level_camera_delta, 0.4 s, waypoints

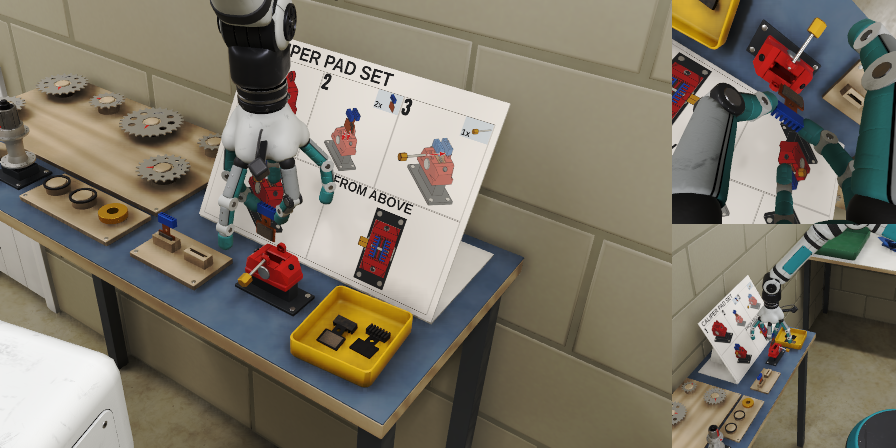R -71 530 807, 3 100 4, -60 -1 80, 62, tips 0 -23 147, 82 -27 147, 12 18 145, -43 60 147, -71 -23 147. Base. Camera 662, 1 57 82, 100 -3 0

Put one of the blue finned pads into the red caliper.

R512517495500500499486t500503499i501500500m498495498r500499500l500500500
